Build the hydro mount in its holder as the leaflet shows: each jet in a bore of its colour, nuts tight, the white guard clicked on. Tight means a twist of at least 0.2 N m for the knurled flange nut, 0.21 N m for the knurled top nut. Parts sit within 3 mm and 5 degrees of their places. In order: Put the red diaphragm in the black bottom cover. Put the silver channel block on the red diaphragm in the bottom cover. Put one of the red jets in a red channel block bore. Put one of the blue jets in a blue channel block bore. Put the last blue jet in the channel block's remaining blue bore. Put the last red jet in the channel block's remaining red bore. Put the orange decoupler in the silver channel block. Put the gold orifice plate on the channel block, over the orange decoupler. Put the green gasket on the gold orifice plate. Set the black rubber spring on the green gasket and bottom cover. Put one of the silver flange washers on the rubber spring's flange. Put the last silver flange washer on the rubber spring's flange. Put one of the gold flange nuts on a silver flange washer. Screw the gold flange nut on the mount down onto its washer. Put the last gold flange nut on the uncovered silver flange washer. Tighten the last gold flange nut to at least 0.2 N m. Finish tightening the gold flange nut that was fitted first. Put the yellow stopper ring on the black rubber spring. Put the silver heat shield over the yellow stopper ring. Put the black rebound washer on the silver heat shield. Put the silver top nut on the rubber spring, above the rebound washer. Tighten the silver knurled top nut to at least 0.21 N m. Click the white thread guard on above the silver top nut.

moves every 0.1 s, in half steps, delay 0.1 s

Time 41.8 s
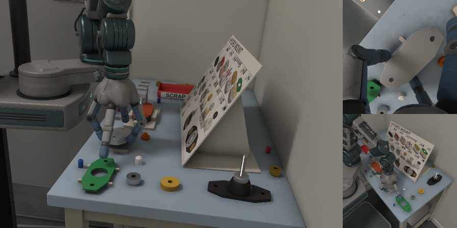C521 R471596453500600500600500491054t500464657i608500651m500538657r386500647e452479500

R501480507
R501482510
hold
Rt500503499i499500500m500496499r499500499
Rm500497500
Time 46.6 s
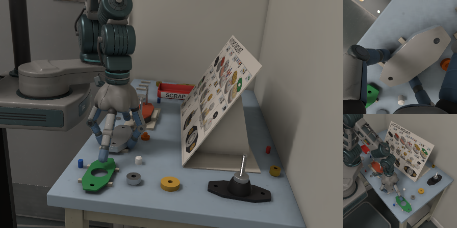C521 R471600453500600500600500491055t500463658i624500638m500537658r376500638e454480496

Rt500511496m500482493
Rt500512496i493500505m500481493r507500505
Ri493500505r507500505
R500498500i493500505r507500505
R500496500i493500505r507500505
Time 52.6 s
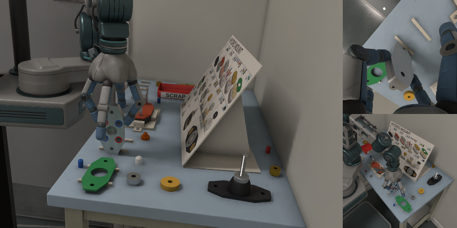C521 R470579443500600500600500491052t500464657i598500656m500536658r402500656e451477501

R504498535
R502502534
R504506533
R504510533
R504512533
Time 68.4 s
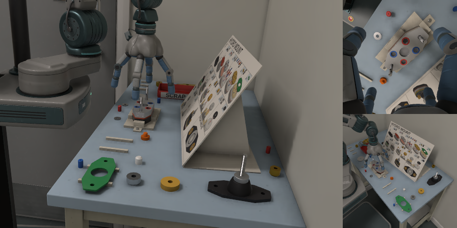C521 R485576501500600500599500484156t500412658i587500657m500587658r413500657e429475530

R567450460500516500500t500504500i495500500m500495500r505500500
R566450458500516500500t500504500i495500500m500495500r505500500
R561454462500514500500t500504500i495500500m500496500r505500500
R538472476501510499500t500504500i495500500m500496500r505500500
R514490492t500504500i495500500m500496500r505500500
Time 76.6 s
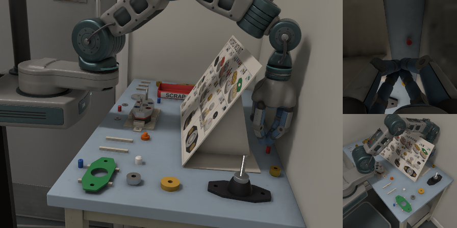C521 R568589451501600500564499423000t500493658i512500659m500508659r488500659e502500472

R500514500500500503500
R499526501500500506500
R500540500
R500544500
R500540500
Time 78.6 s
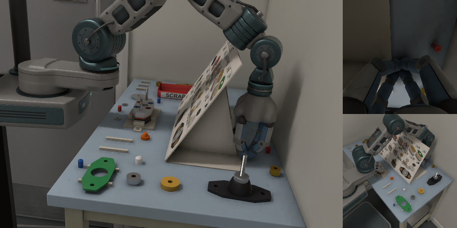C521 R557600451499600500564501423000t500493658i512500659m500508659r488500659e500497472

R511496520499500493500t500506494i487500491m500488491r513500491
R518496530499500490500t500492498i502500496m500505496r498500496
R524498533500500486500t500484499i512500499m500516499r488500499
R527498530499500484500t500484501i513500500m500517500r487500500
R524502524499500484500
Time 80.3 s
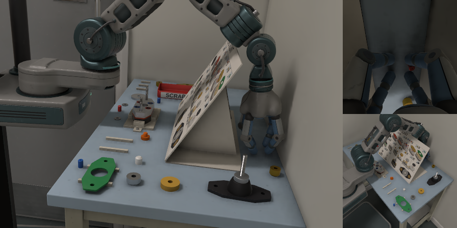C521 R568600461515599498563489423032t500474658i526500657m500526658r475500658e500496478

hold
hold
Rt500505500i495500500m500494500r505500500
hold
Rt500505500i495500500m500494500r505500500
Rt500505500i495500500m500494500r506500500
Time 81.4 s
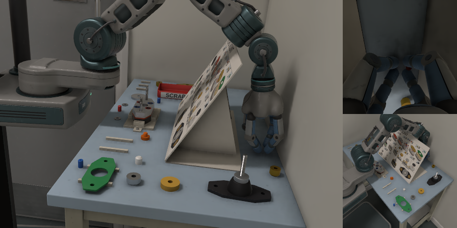C521 R569600461515599498563489423014t500486658i521500658m500519658r486500658e500496478

Rt500506500r506500500
Rt500506499i499500499r506500499
Rt500503498i495500498m500496498r504500497
Rt500505496i491500496m500491496r509500494
Rt500508495i487500494m500487494r513500492
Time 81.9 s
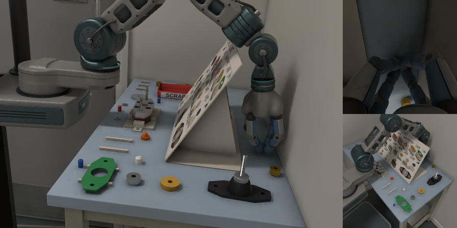C521 R569600461515599498563489423010t500490658i520500657m500518657r489500659e500496478

Rt500509495i487500494m500487494r514500492
Ri487500494
hold
hold
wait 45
R497500500500500503500
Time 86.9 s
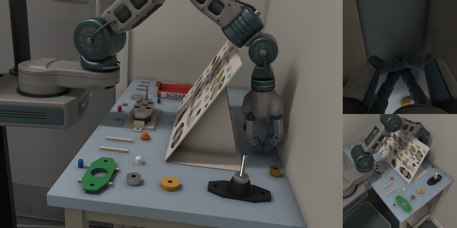C521 R569600461515599498563489423006t500491657i519500657m500516657r490500657e500496478

R494500500501500504500
R492498500500500506500
R489498500501500507500
R490498501501500507500
R492500500501500507500
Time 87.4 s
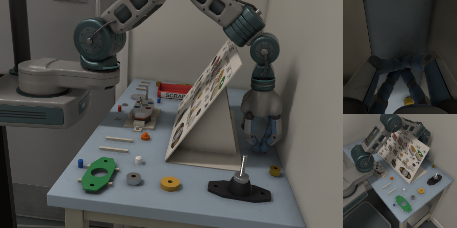C521 R567599461511599499564492423006t500491657i519500657m500516657r490500657e500496478

R490500501500500508500
R490498501500500508500
R491498503501500507500
R490498501501500507500
R490500501501500507500
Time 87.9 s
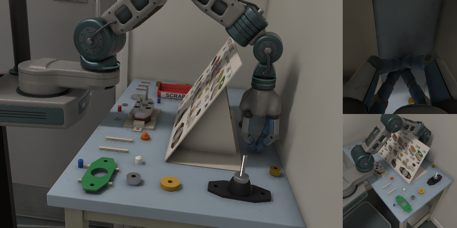C521 R564599461503600500564498423006t500491657i519500657m500516657r490500657e501497477

R491500503500500506500
Rt500502497i492500496m500494496r507500495
R497498500500500503500t500492500i500500499m500503500r494500499
Rt500485501i506500501m500509501r485500500
Rt500486501i507500501m500509501r485500501
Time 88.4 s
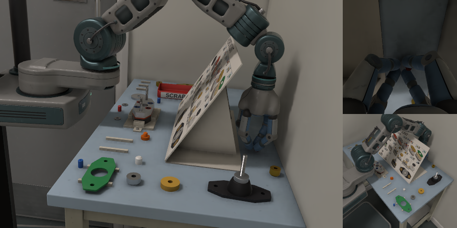C521 R562599461500600500564500423013t500486656i520500657m500518657r488500657e502498478

Ri507500501m500508501
Ri503500500m500503500
hold
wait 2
R508500500
R516502499
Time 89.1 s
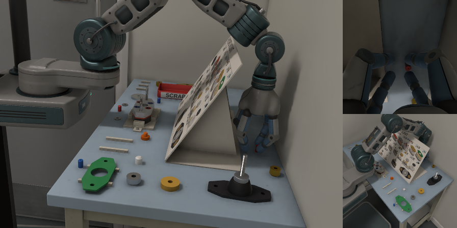C521 R563599461500600500564500423032t500475657i526500658m500526657r474500658e502498477

R518504499
R517502497
R510500499
hold
hold
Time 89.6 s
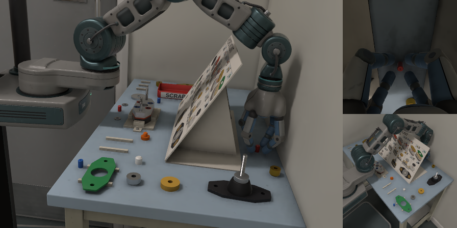C521 R566599461500600500564500423032t500475657i526500658m500526657r474500658e504501477

Rt500505500i495500500m500495500r506500500
hold
Ri495500500
R501500499t500502499i496500498m500496498r505500498
Rt500505498i491500497m500492497r509500496
R500500500t500504500i495500500m500496500r505500500
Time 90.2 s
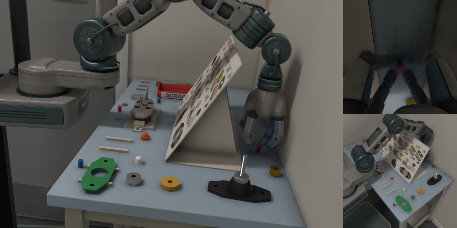C521 R566599461500600500564500423021t500480657i520500657m500520657r481500657e504501477

Ri498500501
Rt500502501i499500502m500499502r501500502
Rt500504501i497500501m500497501r504500501
Rt500504500i496500500m500496500r505500500
Rt500505500i499500500m500495500r501500500
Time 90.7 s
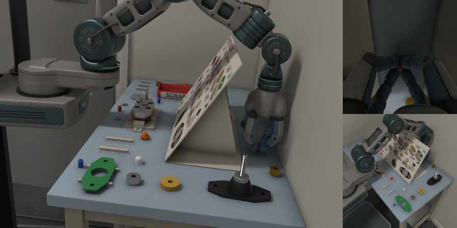C521 R566599461500600500564500423011t500485658i515500658m500515657r486500658e504501477

Rt500501499i498500499m500499500r502500499
Rt500504497i493500496m500495497r507500496
Rt500507496i488500494m500490494r513500493
Rt500509496i485500493m500487493r515500492
Rt500509496i486500493
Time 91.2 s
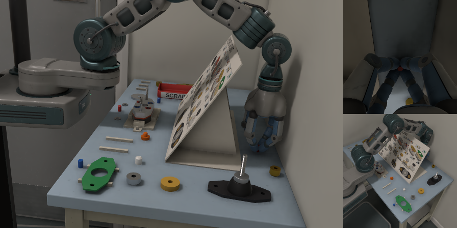C521 R566599461500600500564500423007t500487657i514500657m500513657r488500658e504501477

hold
hold
R500486500
R500470500
R499450501
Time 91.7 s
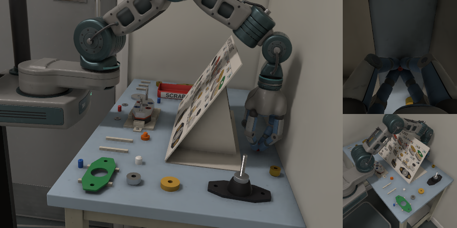C521 R566596461500600500564500423007t500487657i514500658m500513657r488500658e503500477

R496436501
R496418501500502500500
R494404503
R494396503
R493394504
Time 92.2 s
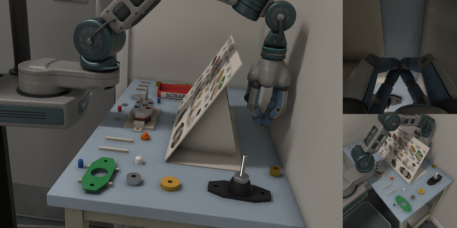C521 R565574462501600500563499422007t500487657i514500658m500513657r488500658e497492479

R493392504500502500500
R493392504
R490392504500502503500
R484394507500504503500
R472400514501508501500
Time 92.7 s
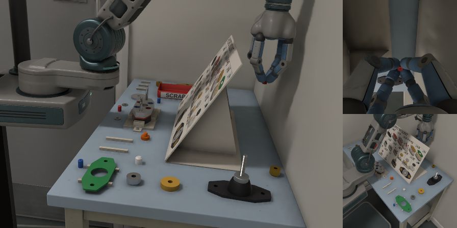C521 R562546463501600500562499421007t500487657i514500658m500513657r488500658e492488480

R453408524500510500500
R436424532499512501500
R423442536500516503500
R415474542501518501500
R409504544501520501500
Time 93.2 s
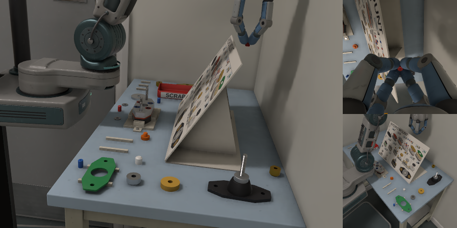C521 R546529471501600500551499414007t500487657i514500658m500513657r488500658e476479487

R416530543501518501500
R427544537500516503500
R432556533500514503500
R427562535501516501500
R422564537500516500500
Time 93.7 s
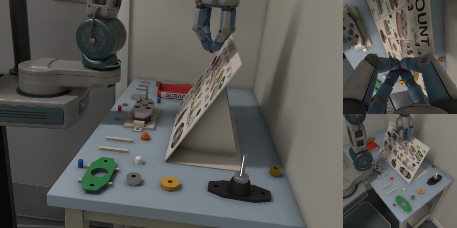C521 R525541481501600500538500407007t500487657i514500658m500513657r488500658e454475496

R422566537500516500500
R423566539499516501500
R423566539500516503500
R423566539501516501500
R423566536500516500500e439516540
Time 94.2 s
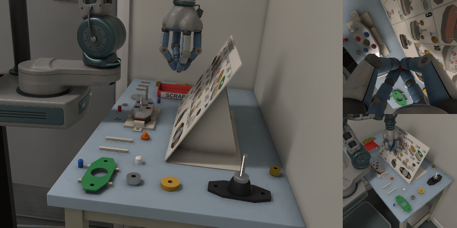C521 R505559491500600500524500403007t500487657i514500658m500513657r488500658e436477504

R435556530500514500500e450514538
R456540524500510500500e467512524
R470528515501506501500e481506521
R474524511500504503500e497498551
R474524514499506501500e506490572
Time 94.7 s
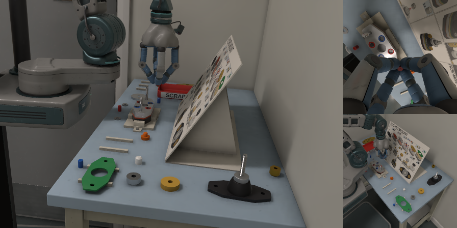C521 R493570496500600500515500401007t500487657i514500658m500513657r488500658e427479514

R473530515500506500500e513486571
R476538510500504500500e519484551
R484532504e517488528
R494516503e508494511
hold
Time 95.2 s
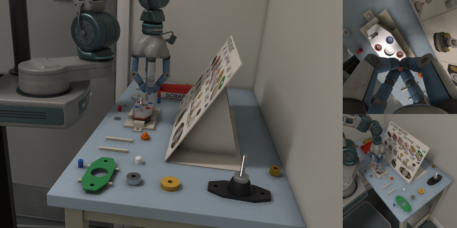C521 R488577499500600500512500401007t500487657i514500658m500513657r488500658e431477525

hold
R500498500
R500504500500502500500
R499520499
R499536499
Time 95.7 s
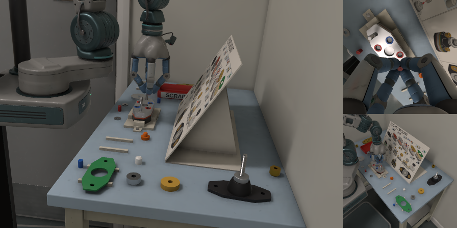C521 R488579499500600500511500401007t500487657i514500658m500513657r488500658e432476525

R500540500
R500536500
R500528500
R500522500
R500518500
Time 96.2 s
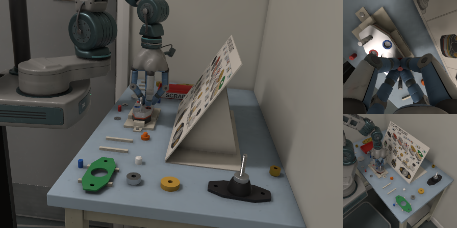C521 R488587499500600500511500401007t500487657i514500658m500513657r488500658e439475523

R500514500
R500508500
hold
Rt500508496i486499492m500488493r513499493
hold
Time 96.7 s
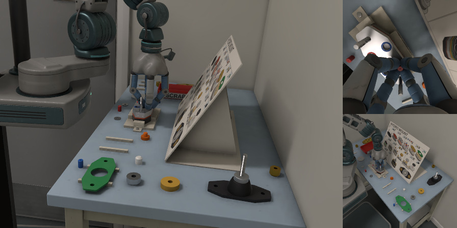C521 R488589499500600500511500401007t500487657i514500658m500513657r488500657e441475522

Ri486499493r512499494
Rt500504498i493500497m500494497r506500497
Rt500499500i501500500m500501500r499500500
Rt500498500i502500500m500503500r497500500
R499500499t500496500i504500500m500504500r496500500
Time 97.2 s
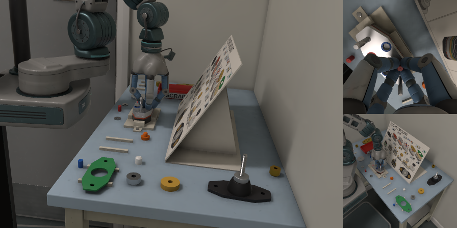C521 R488589499500600500511500401010t500485658i516500658m500515657r487500658e441475522

Rr496500500
hold
hold
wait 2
R500486500
R500472500e483500520
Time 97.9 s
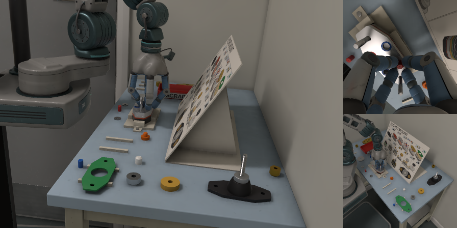C521 R488589499500600500511500401016t500482657i518500658m500518657r483500658e440475523

R500456500r499500500
R499450501t500499500
R501452499r499500500
R501462499m500501501
R500478500
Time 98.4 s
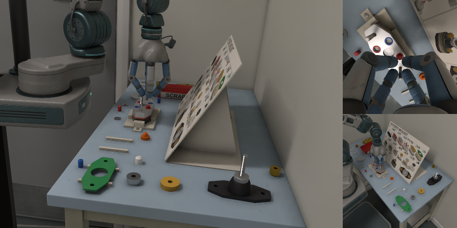C521 R488578499500600500511500401017t500482657i518500658m500518657r482500658e433475528

Rm500501500
hold
hold
hold
R500500500t500496502i506500502m500504502r494500502
Rt500478506i529500507m500522506r470500507
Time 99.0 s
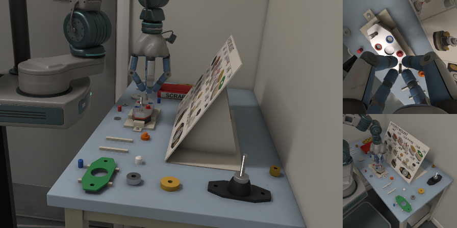C521 R488576499500600500511500401018t500481657i518500658m500519657r482500658e433475528

Rt500453507i570500501m500548507r430500502
Rt500442501i587500486m500564500r413500487
Rt500448493i577500474m500555494r423500474
hold
Ri521500485
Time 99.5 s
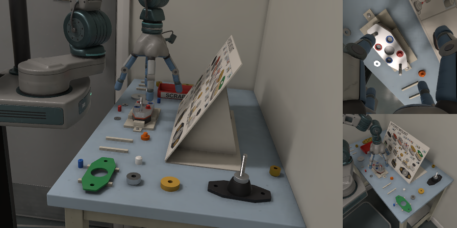C521 R488576499500600500511500401150t500415660i610500649m500584661r390500649e433475528

Rm500506498r492500493
Ri504500497
R500494500t500513500m500488500
R500484500m500488500
R500472503t500512500m500489500
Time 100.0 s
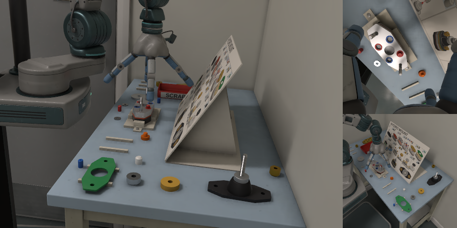C521 R488575499500600500511500401154t500415658i624500638m500587658r376500638e432475529

R500464506t500511500m500490499
R503466511500498500500t500512500m500489500
R504474518t500512500m500489500
R505490531t500512500m500488500
R508506548500498500500t500512500m500489500
